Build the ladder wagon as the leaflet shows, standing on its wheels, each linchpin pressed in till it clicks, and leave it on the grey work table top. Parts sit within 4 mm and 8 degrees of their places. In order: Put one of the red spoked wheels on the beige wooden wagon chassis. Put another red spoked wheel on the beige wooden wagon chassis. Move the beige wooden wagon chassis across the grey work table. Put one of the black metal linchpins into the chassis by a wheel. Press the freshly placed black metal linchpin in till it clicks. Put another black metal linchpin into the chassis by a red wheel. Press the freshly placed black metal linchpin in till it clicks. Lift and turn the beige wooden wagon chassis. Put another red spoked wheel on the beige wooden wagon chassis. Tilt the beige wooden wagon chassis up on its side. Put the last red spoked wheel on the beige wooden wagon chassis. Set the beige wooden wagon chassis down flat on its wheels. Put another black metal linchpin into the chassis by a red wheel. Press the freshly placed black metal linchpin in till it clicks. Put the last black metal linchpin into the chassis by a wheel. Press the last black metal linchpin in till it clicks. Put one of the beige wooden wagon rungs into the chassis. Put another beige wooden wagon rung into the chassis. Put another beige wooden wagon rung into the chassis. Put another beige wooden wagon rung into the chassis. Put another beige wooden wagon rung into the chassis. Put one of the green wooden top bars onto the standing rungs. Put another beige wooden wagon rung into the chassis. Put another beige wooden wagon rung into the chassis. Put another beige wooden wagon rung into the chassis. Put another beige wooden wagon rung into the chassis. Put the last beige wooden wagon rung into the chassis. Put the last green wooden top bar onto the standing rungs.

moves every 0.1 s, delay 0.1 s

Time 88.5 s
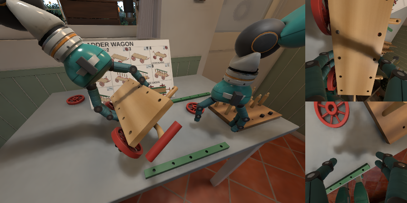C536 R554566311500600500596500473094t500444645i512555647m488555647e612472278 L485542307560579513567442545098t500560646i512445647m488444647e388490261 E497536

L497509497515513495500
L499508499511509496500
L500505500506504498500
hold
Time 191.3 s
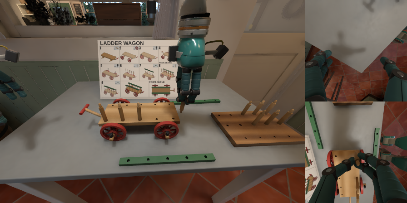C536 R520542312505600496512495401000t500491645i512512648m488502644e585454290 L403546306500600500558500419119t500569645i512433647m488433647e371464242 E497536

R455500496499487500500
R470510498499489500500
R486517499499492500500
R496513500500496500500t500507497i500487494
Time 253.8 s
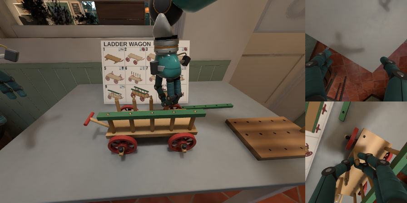C536 R512551319508600496556492418000t500490645i512511647m488502644e571463294 L403545306500600500558500419119t500569645i512433647m488433647e371464242 E497536

Rt500497499i500502499m500503500
Rt500496499i500503499m500505500
Rt500494500i500506499m500510501
Ri500504500m500510502
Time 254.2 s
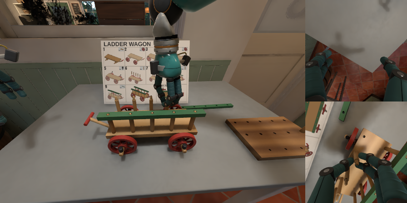C536 R512551319508600496556492418007t500486645i512514647m488505644e571463294 L403545306500600500558500419119t500569645i512433647m488433647e371464242 E497536

Rm500509503
R500498500m500506502
R500489500
R501478500500501500500
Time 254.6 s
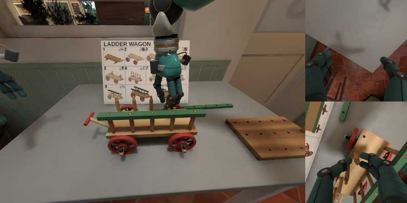C536 R512549319508600496556492418017t500482645i512517647m488516646e572462294 L403545306500600500558500419119t500569645i512433647m488433647e371464242 E497536

R503470500500503500500e505478497
R509468499500506500500m500501500
R527478498501510500500
R544493496501512500500
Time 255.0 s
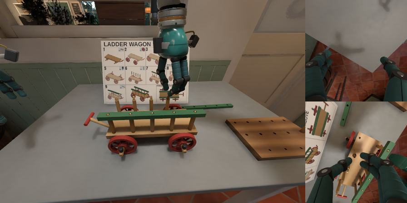C536 R516538318508600496551493414018t500482645i512517647m488517646e575455293 L403546306500600500558500419119t500569645i512433647m488433647e371464242 E497536

R552501495500512501500
R552503495500512501500
R551503495501512500500
R552504495501512500500
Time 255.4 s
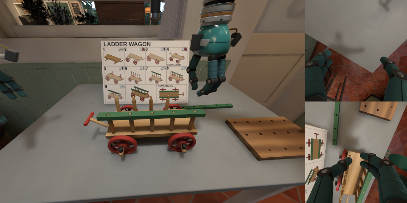C536 R538538317506600496534495406018t500482645i512517647m488517646e594451286 L403546306500600500558500419119t500569645i512433647m488433647e371464242 E497536

R553504495501512500500
R552504495501512500500e534496475
R552504495500512500500e531496474
R552503495500512501500e530498472
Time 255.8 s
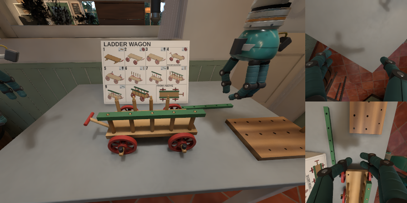C536 R561540315505600497516496401018t500482645i512517647m488517646e611450276 L403546306500600500558500419119t500569645i512433647m488433647e371464242 E497536

R552504495501512501500
R552504495501512500500
R552504496501512500500
R552504496501512500500
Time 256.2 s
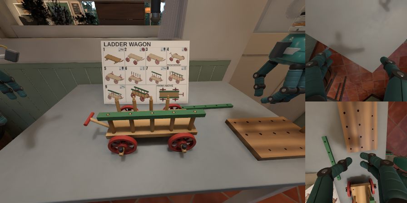C536 R587542313503600498495498400018t500482645i512517647m488517646e626450260 L403546306500600500558500419119t500569645i512433647m488433647e371464242 E497536

R552503495501511500500
R552503495501512500500
R552504495501512500500
R552504495501512500500e509498481
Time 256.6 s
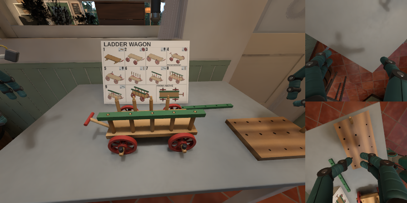C536 R607543311502600498479499402018t500482645i512517647m488517646e632450251 L403546306500600500558500419119t500569645i512433647m488433647e371464242 E497536

R550508495501512500500e506499486
R543512496501512500500
R528517497501510500500
R513521498500507500500
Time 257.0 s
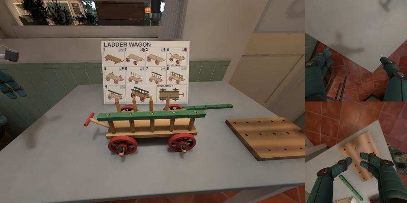C536 R627548309501600499461500408018t500482645i512517647m488517646e635451245 L403546306500600500558500419119t500569645i512433647m488433647e371464242 E497536

R504513500500504500500
R501504501
hold
hold
R500508500501500500500
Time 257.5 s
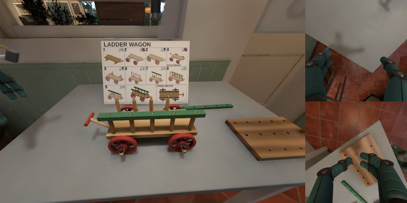C536 R629552309500600499457500410018t500482645i512517647m488517646e635453246 L403546306500600500558500419119t500569645i512433647m488433647e371464242 E497536

R500517500
R500520500
R500519500
R500517501
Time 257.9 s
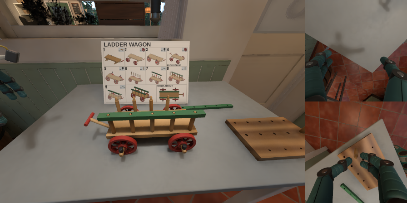C536 R629558309500600500457500410018t500482645i512517647m488517646e635456248 L403546306500600500558500419119t500569645i512433647m488433647e371464242 E497536

R500515501t500503500i500495499m500496500
R500509500t500504500i500494499
R500503500t500504500i500494500m500495500
R500501500t500504500i500495500m500495500
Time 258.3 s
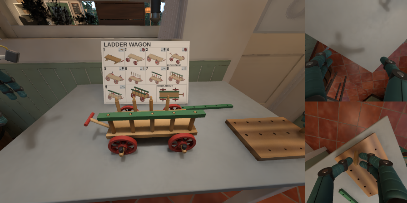C536 R629565309500600500457500410012t500485645i512513646m488514646e634459250 L403546306500600500558500419119t500569645i512433647m488433647e371464242 E497536

Rt500504500i500496500m500495500
Rt500502500i500499500m500495500
Rt500499500m500495500
Rm500495500
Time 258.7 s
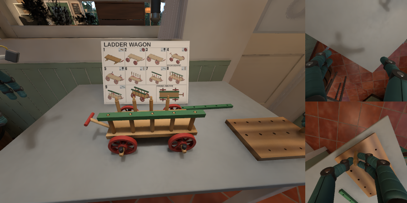C536 R629565309500600500457500410006t500487645i512511647m488509647e634459250 L403546306500600500558500419119t500569645i512433647m488433647e371464242 E497536

Rt500504499i500496499m500499499
Rt500508497i500494498m500498498
Rt500511496i500492497m500496497
R500498500i500491496
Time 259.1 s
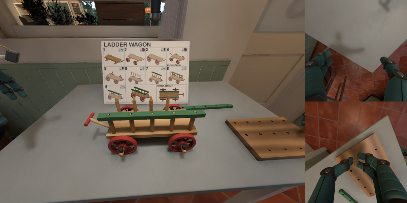C536 R629565309500600500457500410003t500488645i512511647m488505646e634459250 L403546306500600500558500419119t500569645i512433647m488433647e371464242 E497536

R499488500500499500500t500508497
R496477501500496500500i500490496
R482473502500492500500i500489496
R466476503499488500500
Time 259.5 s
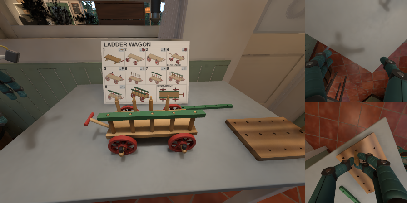C536 R628560309500600500459501409000t500490645i512511647m488502644e634457248 L403546306500600500558500419119t500569645i512433647m488433647e371464242 E497536

R455483505499486499500e493491511
R449490506499486499500
R447492506498486499500
R447492506498486500500
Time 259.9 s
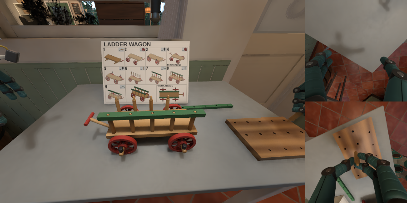C536 R610551311502600500478500402000t500490645i512511647m488502644e632452252 L403546305500600500558500419119t500569645i512433647m488433647e371464242 E497536

R446493506499486500500
R446493505499487500500
R447492506499487500500e478496527
R447492506499486500500
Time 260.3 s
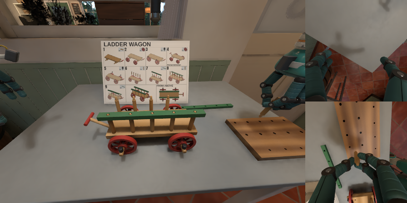C536 R586548313503600498499498400000t500490645i512511647m488502644e625453262 L403546306500600500558500419119t500569645i512433647m488433647e371464242 E497536

R447492506499486500500
R447492505499487499500
R448492506499487499500
R447492506499486500500
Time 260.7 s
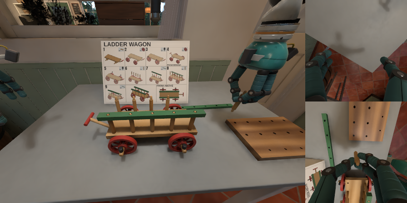C536 R563544315504600498520497402000t500490645i512511647m488502644e613452275 L403546306500600500558500419119t500569645i512433647m488433647e371464242 E497536

R447492505499486500500e462499524
R447493505499486500500e459498522
R450496506499486500500e459502520
R455502505499487500500e462507517
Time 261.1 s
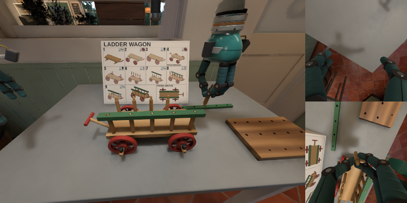C536 R540541318506600497541495409000t500490645i512511647m488502644e596452285 L403546306500600500558500419119t500569645i512433647m488433647e371464242 E497536

R471512503500489500500t500506498i500488495e473511512
R486517501500491500500e485512507
R496513500500495500500e494509503
hold
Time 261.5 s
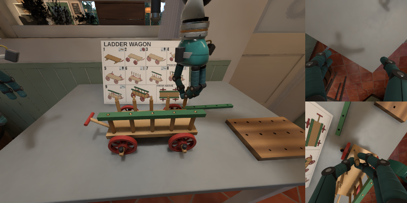C536 R526545319507600497556493417000t500490645i512511647m488502644e584456291 L403546306500600500558500419119t500569645i512433647m488433647e371464242 E497536

hold
hold
hold
hold
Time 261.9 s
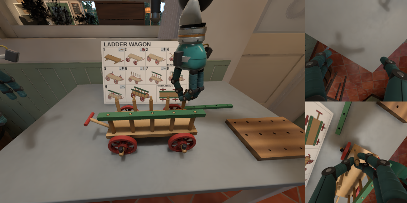C536 R526546319507600497557493418000t500490645i512511647m488502644e584457291 L403546306500600500558500419119t500569645i512433647m488433647e371464242 E497536

R500501500
R500503501
R500505501500500501500
R501505501
R501504501
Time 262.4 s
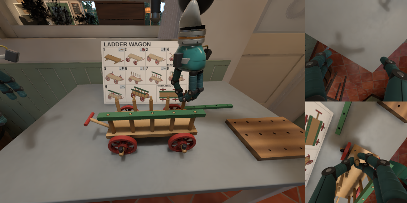C536 R526547319506600497557494418000t500490645i512511647m488502644e584458291 L403546306500600500558500419119t500569645i512433647m488433647e371464242 E497536

R500504501
R500505500
R500505500
R500505500
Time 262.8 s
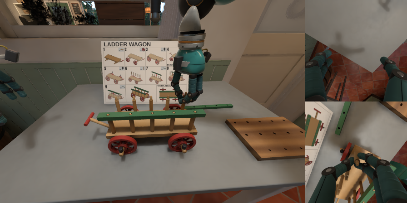C536 R526549319506600497557494418000t500490645i512511647m488502644e584459291 L403546306500600500558500419119t500569645i512433647m488433647e371464242 E497536

R500505500
R500504500
R500504500
R500503500
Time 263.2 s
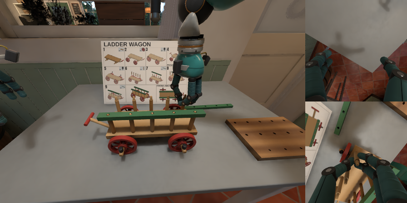C536 R526551319506600497557494418000t500490645i512511647m488502644e583460291 L403546306500600500558500419119t500569645i512433647m488433647e371464242 E497536

R501502500
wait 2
R500501500t500504498i500491496
R500500500t500501499i500497499
Rt500499500i500501500m500501500
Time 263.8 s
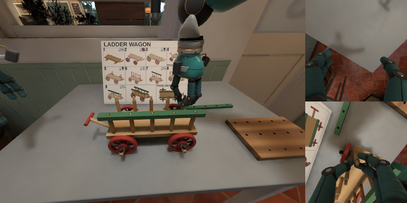C536 R526552320506600497557494418000t500490645i512511647m488502644e583461291 L403546306500600500558500419119t500569645i512433647m488433647e371464242 E497536

Rt500498500i500502500m500503500
Rt500497500i500503500m500504500
Rt500496500i500504500m500505500
Rt500494501i500505500m500510502
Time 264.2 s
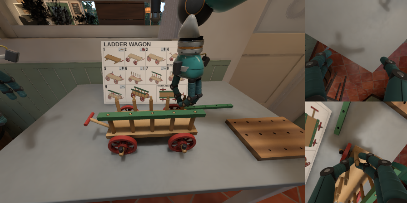C536 R526552319506600497557494418005t500487645i512514647m488505644e583460291 L403546306500600500558500419119t500569645i512433647m488433647e371464242 E497536

Ri500503500m500510503
R500499500m500508502
R500491500t500499500m500505501
R500480500500501501500t500497500i500502500m500505501
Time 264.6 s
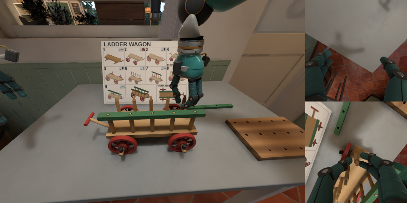C536 R526551319506600497557494418017t500482646i512518647m488515646e583460291 L403546306500600500558500419119t500569645i512433647m488433647e371464242 E497536

R502472501500503501500t500493500i500506500m500509501
R505471502500504500500
R516483510501508500500m500505500
R530500519501511501500
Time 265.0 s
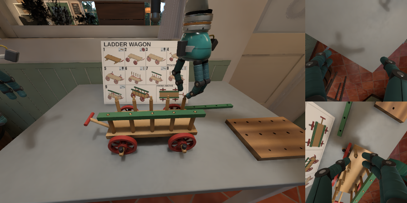C536 R528540320505600497553495415029t500476646i512522647m488523647e586454290 L403546306500600500558500419119t500569645i512433647m488433647e371464242 E497536

R538512523501512501500
R539517524501512501500
R539518524501511501500
R539519523501511501500
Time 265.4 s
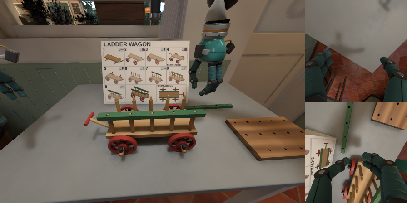C536 R544545331503600498536497407031t500475646i512523647m488524647e594457287 L403546306500600500558500419119t500569645i512433647m488433647e371464242 E497536

R539520523501512501500
R537521523502512501500
R531527519502512501500e502516500
R523532514501511501500
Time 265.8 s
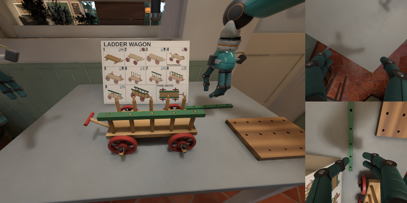C536 R560554341501600499519499402031t500475646i512523647m488524647e599464285 L403546306500600500558500419119t500569645i512433647m488433647e371464242 E497536

R514530509501509500500
R506524504501507500500
R502514501
hold
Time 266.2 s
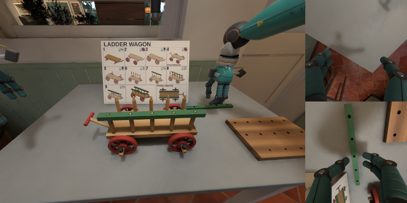C536 R565566344500600500506500400031t500475646i512523647m488524647e598472286 L403546306500600500558500419119t500569645i512433647m488433647e371464242 E497536

hold
hold
R497506502500499500500
R494512503500497500500
R494515503500497500500
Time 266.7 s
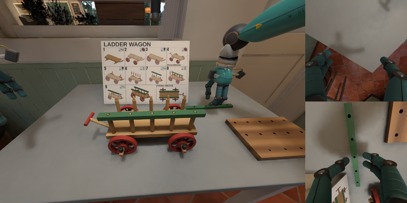C536 R565568345500600500507500400031t500475646i512523647m488524647e597474286 L403546306500600500558500419119t500569645i512433647m488433647e371464242 E497536

R496515503501498500500
R498514501
R500511500t500505500i500494500m500496500
R500507501t500512500i500489500m500488500
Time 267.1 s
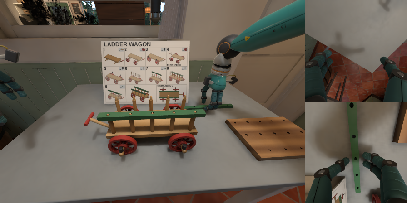C536 R563574346500600500510500401031t500475646i512523647m488524647e593478287 L403546306500600500558500419119t500569645i512433647m488433647e371464242 E497536

Rt500504499i500496499m500497499
Rt500503500i500496500m500498500
Rt500502499i500498499m500499499
Rt500507498i500494498m500494499
